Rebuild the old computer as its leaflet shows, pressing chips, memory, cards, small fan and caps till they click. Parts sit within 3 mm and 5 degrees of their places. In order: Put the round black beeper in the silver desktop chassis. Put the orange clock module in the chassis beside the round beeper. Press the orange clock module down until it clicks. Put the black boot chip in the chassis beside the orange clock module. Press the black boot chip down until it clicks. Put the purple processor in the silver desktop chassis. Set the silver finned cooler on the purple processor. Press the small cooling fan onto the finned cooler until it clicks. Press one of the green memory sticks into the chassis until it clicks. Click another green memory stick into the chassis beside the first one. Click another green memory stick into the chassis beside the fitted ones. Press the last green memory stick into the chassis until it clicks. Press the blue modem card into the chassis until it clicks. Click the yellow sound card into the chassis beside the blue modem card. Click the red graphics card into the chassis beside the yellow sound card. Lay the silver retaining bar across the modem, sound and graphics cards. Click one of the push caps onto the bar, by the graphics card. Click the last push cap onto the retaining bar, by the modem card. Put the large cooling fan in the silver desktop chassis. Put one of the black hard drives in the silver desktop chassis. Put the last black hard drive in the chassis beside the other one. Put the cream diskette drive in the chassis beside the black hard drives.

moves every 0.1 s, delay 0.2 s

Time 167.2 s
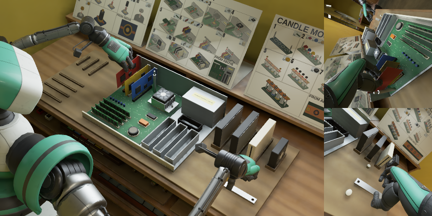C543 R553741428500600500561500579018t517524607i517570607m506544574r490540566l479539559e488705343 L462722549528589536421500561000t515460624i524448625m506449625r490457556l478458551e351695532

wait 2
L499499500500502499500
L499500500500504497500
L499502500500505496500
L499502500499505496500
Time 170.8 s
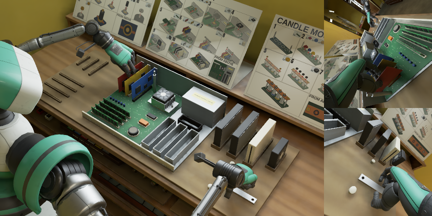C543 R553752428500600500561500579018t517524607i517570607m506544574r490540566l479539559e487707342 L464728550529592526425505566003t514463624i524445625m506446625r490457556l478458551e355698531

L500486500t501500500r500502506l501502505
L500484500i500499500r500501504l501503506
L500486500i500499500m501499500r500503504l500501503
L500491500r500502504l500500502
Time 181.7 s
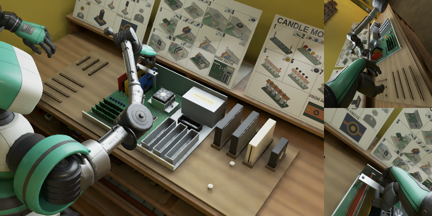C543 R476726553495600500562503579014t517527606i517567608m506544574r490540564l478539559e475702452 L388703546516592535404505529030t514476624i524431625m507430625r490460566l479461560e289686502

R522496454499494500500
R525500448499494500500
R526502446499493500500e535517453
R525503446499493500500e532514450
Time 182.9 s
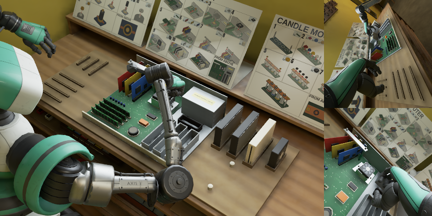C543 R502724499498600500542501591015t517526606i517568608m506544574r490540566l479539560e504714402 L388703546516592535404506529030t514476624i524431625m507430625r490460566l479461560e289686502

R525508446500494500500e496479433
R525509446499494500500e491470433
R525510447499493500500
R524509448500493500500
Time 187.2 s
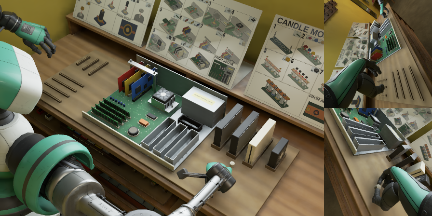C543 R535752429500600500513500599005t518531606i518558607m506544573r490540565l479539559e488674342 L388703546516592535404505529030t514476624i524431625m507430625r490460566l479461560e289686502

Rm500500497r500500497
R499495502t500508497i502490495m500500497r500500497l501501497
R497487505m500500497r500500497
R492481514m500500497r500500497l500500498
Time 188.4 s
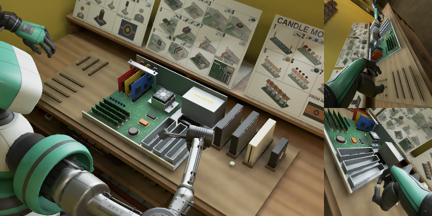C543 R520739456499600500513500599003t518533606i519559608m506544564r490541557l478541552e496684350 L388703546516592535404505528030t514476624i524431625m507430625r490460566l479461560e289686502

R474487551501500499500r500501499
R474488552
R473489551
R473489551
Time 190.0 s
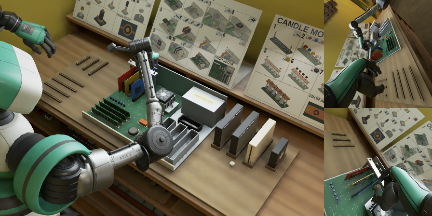C543 R477722539500600500513500599004t518533606i519559608m506545563r490542556l478542551e490709436 L388703546516592535404505528030t514476624i524431625m507430625r490460566l479461560e289686502

R480496541
R485497531
R490499521
R495500512e490490507
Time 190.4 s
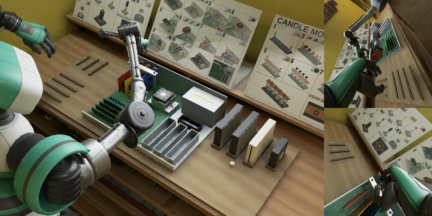C543 R468720557500600499513501599004t518533606i519559608m506545563r490542556l478542551e477699452 L388703546516592535404505528030t514476624i524431625m507430625r490460566l479461560e289686502

R498501506e498492502
R500501502e502495499
R501500501
hold
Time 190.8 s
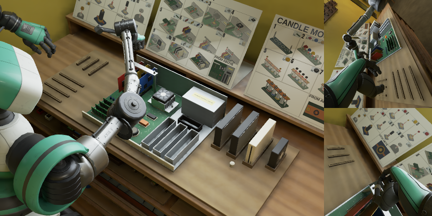C543 R465720561500600500513500599004t518533606i519559608m506545563r490542556l478542551e471694456 L388703546516592535404505529030t514476624i524431625m507430625r490460566l479461560e289686502

hold
hold
Ri501489494
hold
hold
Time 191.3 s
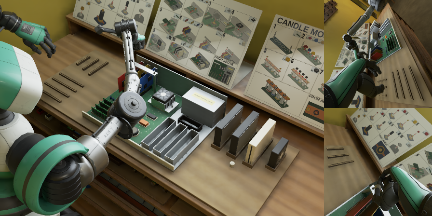C543 R465720562500600501513499599004t518533606i519559608m506545563r490542556l478542551e471694456 L388703546516592535404505529030t514476624i524431625m507430625r490460566l479461560e289686502

R500501500
R499502500500500501500
R499504500e502499499
R499505500e503498498
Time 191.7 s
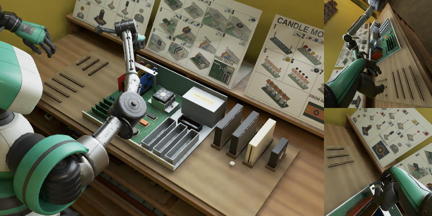C543 R465720562500600501513499599004t518533606i518558608m506545563r490542556l478542551e471694456 L388703546516592535404505529030t514476624i524431625m507430625r490460566l479461560e289686502

R500505500e503499498
R500506500e502500499
R500506500e502501499
R501505500e503500498
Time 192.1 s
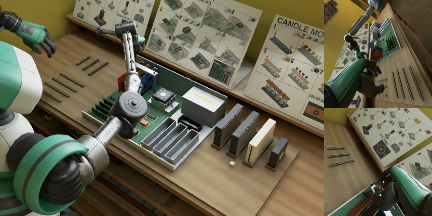C543 R465722562499600501513499599003t518533606i518558608m506545563r490542556l478542551e472693455 L388703546516592535404505529030t514476624i524431625m507430625r490460566l479461560e289686502

R500506500e502501498
R500505500e502499498
R500504499
hold
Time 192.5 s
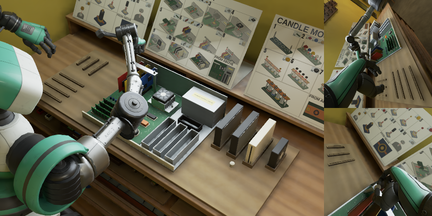C543 R465725562499600501513499599003t518533606i518558608m506545563r490542556l478542551e473694455 L388703546516592535404505529030t514476624i524431625m507430625r490460566l479461560e289686502

hold
R500503500
R500505500
R500507500
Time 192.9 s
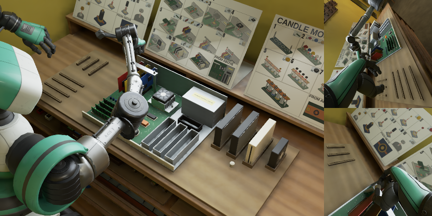C543 R465725562499600501513499599004t518533606i518558608m506545563r490542556l478542551e473693455 L387703546516592535404505529030t514476624i524431625m507430625r490460566l479461560e289686502

R500509500
R500511500
R500512499
R501514499t500507498
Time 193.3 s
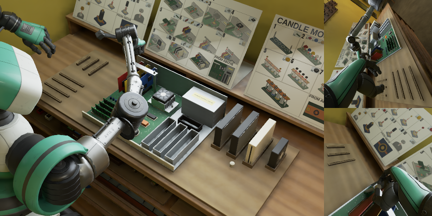C543 R465725562499600501513499599004t518533606i518559607m506545563r490542556l478542551e473694455 L387703546516592535404505529030t514476624i524431625m507430625r490460566l479461560e289686502

R501516500
R501518500
R501516500
R501517499t502508497i502491497
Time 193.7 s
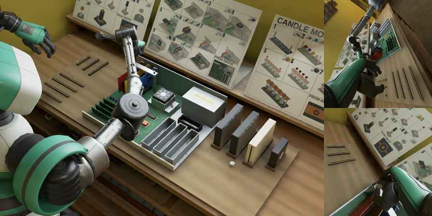C543 R465727562499600502513498599004t517533606i518559607m506545563r490542556l478542551e473695454 L387703546516592535404505529030t514476624i524431625m507430625r490460566l479461560e289686502

hold
hold
hold
R501514500
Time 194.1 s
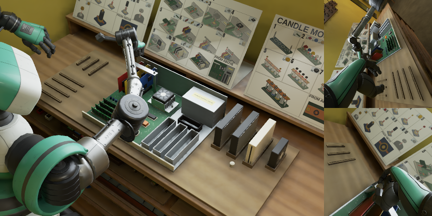C543 R465728562499600503513498599003t518534605i519560606m506545563r490542556l478542551e473695454 L387703546516592535404505529030t514476624i524431625m507430625r490460566l479461560e289686502

R501503500t500503499i500495499
R500492500t500499500i500499500
R500490500i500501500
R500490499501500500500t500498499i500502500
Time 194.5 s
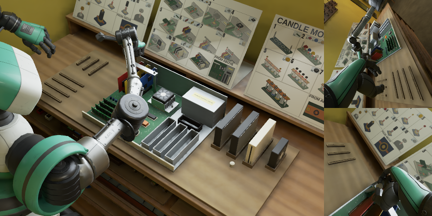C543 R465727562499600501513499599003t518534605i519559607m506545563r490542556l478542551e473695454 L387703546516592535404505528030t514476624i524431625m507430625r490460566l479461560e289686502

Rt500498499i500503500
R500496500t500497500i500503500
R500490500i500503500m500500501r500500501l500500501
R501482498500501500500i499503500m500499505r500500503l500500503e502487500
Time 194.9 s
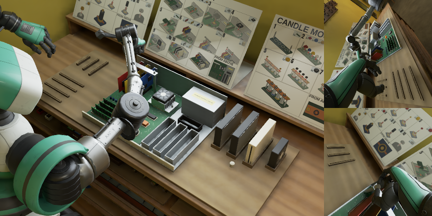C543 R465725561499600502513498599008t518531605i519562607m506545563r490542556l478542551e473694454 L387703546516592535404506529030t514476624i524431625m507430625r490460566l479461560e289686502

R509479488500505501500i499502501m500499506r500499503l500499503e513488492
R519481477500510501500t500499501m500500506r500498506l501498505e525494483
R528486465500514502500t499499501i499501501m500500506
R533493459500516502500m500500505r500500504l500500502
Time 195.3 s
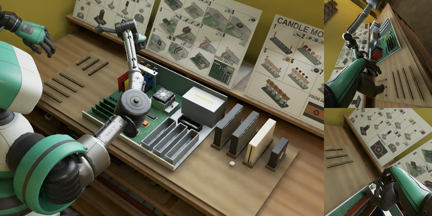C543 R467718559499600502518499598011t518529606i518565607m506544568r490542559l478541554e475690453 L387703546516592535404506529030t514476624i524431625m507430625r490460566l479461560e289686502

R537495456500518503500r500500502l500500502
R536496455500518503500m500500502r500500502l501499502
R536497455500518503500r500500502l501499502e528504462
R536498455500518502500t500498500i500502500r500500502e525502462
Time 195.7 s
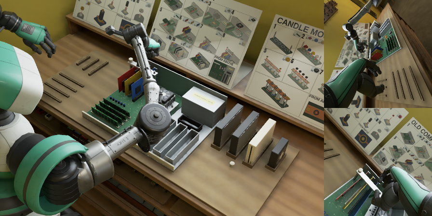C543 R481715543496600503539498592012t517528606i517566608m506544573r490541564l478540558e490692441 L388703546516592535404506529030t514476624i524431625m507430625r490460566l479461560e289686502

R536498455501518502500l500500501e522502462
R536499455501518502500t500498500e519504462
R536499455501518502500e516504463
R536500455500518502500e514502462
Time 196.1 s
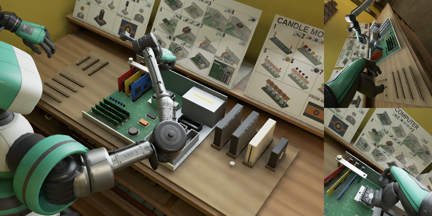C543 R495714525494600506561499579014t517526606i517568608m506544574r490541566l479539559e500694426 L387703546516592535404506529030t514476624i524431625m507430625r490460566l479461560e289686502

R536501455501518502500
R536500455501519502500
R536501455501519502500
R535501455501518502500
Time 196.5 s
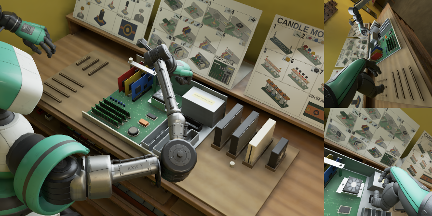C543 R509714508494599510579499562015t517526606i517568608m506544574r490541566l479539560e506695410 L388703546516592535404506529030t514476624i524431625m507430625r490460566l479461560e289686502

R535503455501518501500
R535503456502518501500e501498462
R535505456502518501500e499497463
R535506455501518501500e497497463
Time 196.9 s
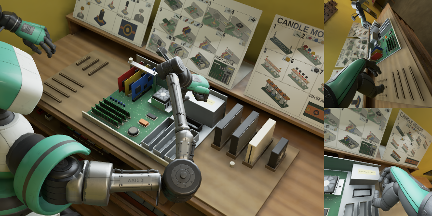C543 R522714492494599513591500542015t517526606i517568608m506544574r490541566l479539560e509696395 L388703546516592535404506529030t514476624i524431625m507430625r490460566l479461560e289686502

R535508455501518501500
R534509456502517501500
R534512457502517500500
R533516458502517500500
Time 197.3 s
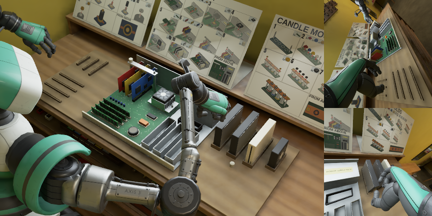C543 R538717472497598518599500515015t517526606i517568608m506544574r490541566l479539560e508695380 L388703546516592535404506529030t514476624i524431625m507430625r490460566l479461560e288686502

R531523462501516500500
R526530467501514500500
R516535480
R507535491500504500500
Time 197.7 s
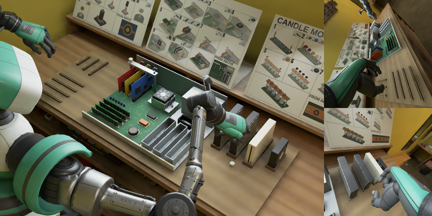C543 R550723458500598520600501495015t517526606i517568608m506544574r490541566l479539560e505694368 L388703546516592535404505529030t514476624i524431625m507430625r490460566l479461560e288686502

R501528499
R500519500
R499510501
hold
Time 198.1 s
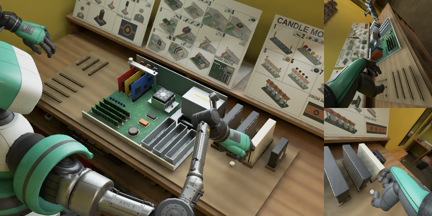C543 R555737453502598521599501487015t517526606i517568608m506544574r490541566l479539560e503696364 L388703546516592535404505528030t514476624i524431625m507430625r490460566l479461560e288686502

R500501500
R500500500
hold
hold
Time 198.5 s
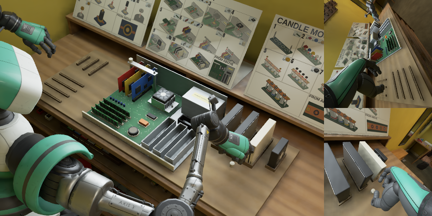C543 R555739453502598521599501487015t517526606i517568608m506544574r490541566l479539560e503696364 L388703546516592535404505529030t514476624i524431625m507430625r490460566l479461560e288686502

hold
R500508500
R500517500
R499525499500499500500
R499526499
R500522499
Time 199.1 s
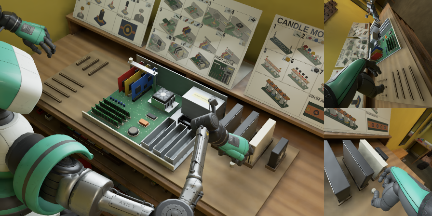C543 R554742453502598520599501487015t517526606i517568608m506544574r490541566l479539560e503697364 L387703546516592535404505529030t514476624i524431625m507430625r490460566l479461560e288686502

R500515500
R500508500
hold
R500501500
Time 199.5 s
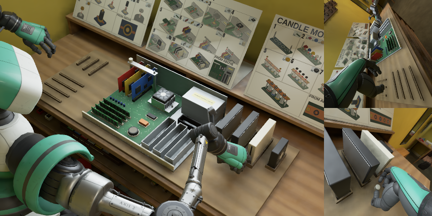C543 R554751453502598521599501488015t517526606i517568608m506544574r490541566l479539560e503698364 L388703546516592535404505529030t514476624i524431625m507430625r490460566l479461560e288686502

hold
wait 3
Rt500506500i500494500
Rt500511500i501489500
Rt500502499i500498499r500500499
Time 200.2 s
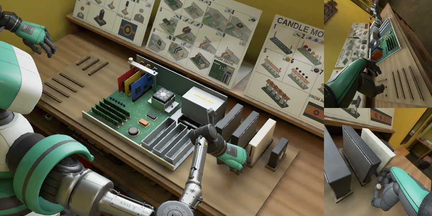C543 R554752453502598521599501488015t517526606i517568608m506544574r490541566l479539560e503698364 L388703546516592535404505529030t514476624i524431625m507430625r490460566l479461560e288686502

Rt500498500i500499500r500499500
Rt500497499i500497498
Rt500503498i501492497m500500497r500500498l500501498
Rt501507497i502490496r500500497l501500497
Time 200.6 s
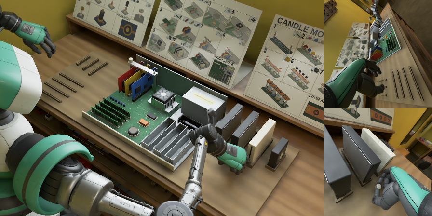C543 R554752453502598521599501488008t517530606i518562608m506544574r490540566l479539560e503698364 L388703546516592535404505529030t514476624i524431625m507430625r490460566l479461560e288686502

Rt501500501i500501501m500500501r500501500l500500501
Rt500502500i500499500m500500501r500500501l500500501
Rt500506498i500495498m500500498r500501498l500501498
Rt500508497i501492496r500500497l501500497
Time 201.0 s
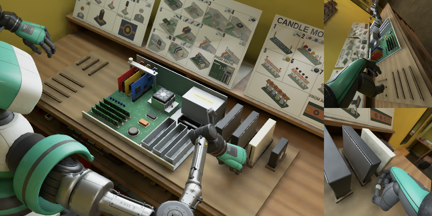C543 R554752453502598521599501488005t518531606i519559607m507544573r490540565l479539559e503698364 L388703546516592535404505529030t514476624i524431625m507430625r490460566l479461560e288686502

Rm500500497r500500497l501501497
R500495499t501508496i502490495m500500497r500500497l501501498
R500486499m500500497l500500498
R500473500m500500497r500500497l500500498
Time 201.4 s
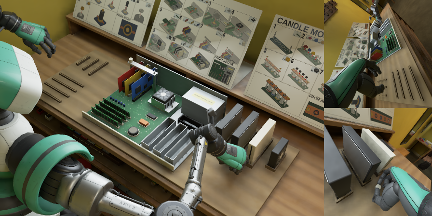C543 R554752453502598521599501488004t518533606i518559607m507544570r490540562l479540556e503698364 L388703546516592535404505529030t514476624i524431625m507430625r490460566l479461560e288686502

R499461500t500508496m500500497l500500498
R497454503m500500497r500501497l500501498
R494450507e504491507
R488454517500498500500m500501498l500501498e507495516
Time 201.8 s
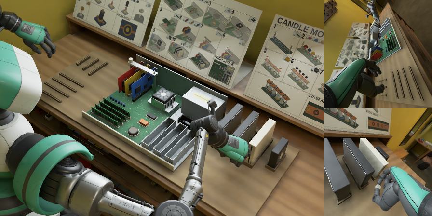C543 R554740452502598521599500488003t518533606i518559608m507544566r490540559l479540553e503697363 L388703546516592535404505529030t514476624i524431625m507430625r490460566l479461560e288686502

R480462528500497500500m500501498r499501499e509499525
R474474538500497500500
R471480542500497500500
R469487544500497500500r500501499
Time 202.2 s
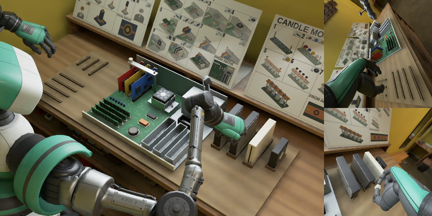C543 R548723461502598521600500490004t518533606i518559608m507545563r490542557l478542551e505695369 L388703546516592535404505528030t514476624i524431625m507430625r490460566l479461560e289686502

R468490545500496500500
R468493545500496500500
R469495545500496500500e501500543
R469497545500496500500e498499544
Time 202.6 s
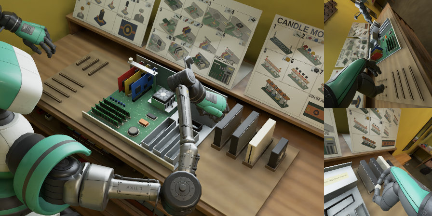C543 R536718478501598521600500495004t518533606i518559608m507545563r490543556l478542551e508697386 L388703546516592535404505529030t514476624i524431625m507430625r490460566l479461560e289686502

R468498545500496500500e496497543
R468499545501496500500
R468500545501497500500
R468501545501497500500
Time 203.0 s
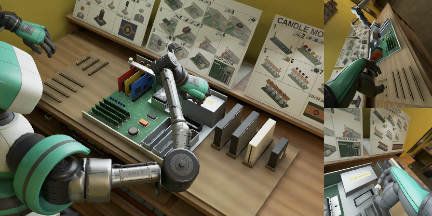C543 R523717496499598520600500501004t518533606i518559608m507545563r490543556l478542551e508697403 L388703546516592535404505528030t514476624i524431625m507430625r490460566l479461560e289686502

R468502545500496500500
R468502545500496500500
R468502545501496500500e479495540
R468503545501496499500e476494539
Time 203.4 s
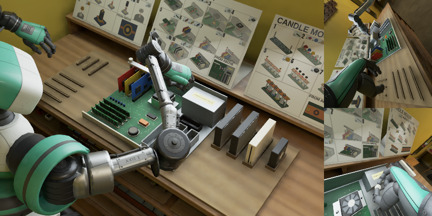C543 R510718515498598520600501505004t518533606i518559608m507545563r490543556l478542551e503696421 L388703546516592535404505528030t514476624i524431625m507430625r490460566l479461560e289686502

R468504544501496499500e474493538
R470504541500497500500
R475503536501497500500
R481502527
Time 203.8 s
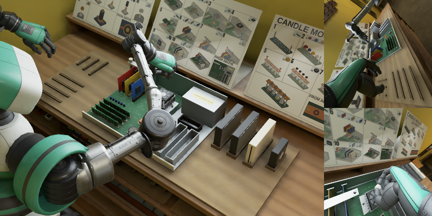C543 R496719533498598521599500511004t518533606i518559608m507545563r490543556l478542551e493694437 L388703546516592535404505528030t514476624i524431625m507430625r490460566l479461560e289686502

R488502518501498500500
R493501510
R497500505
R499500502
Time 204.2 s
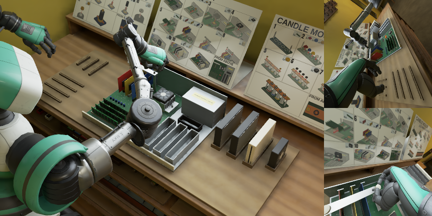C543 R489720543497598521599501513004t518533606i518559608m507545563r490543556l478542551e483693447 L387703546516592535404505529030t514476624i524431625m507430625r490460566l479461560e289686502

hold
hold
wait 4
R500502499501500500500
R500504499
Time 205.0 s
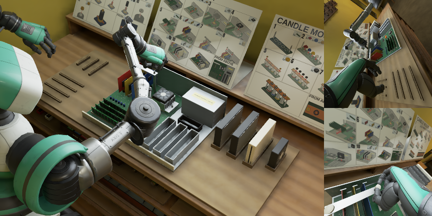C543 R489720544497598521599500514004t518533606i518559608m507545563r490543556l478542551e482693448 L388703546516592535404505529030t514476624i524431625m507430625r490460566l479461560e289686502

R501505499
R501505500
R500506500
R500506500
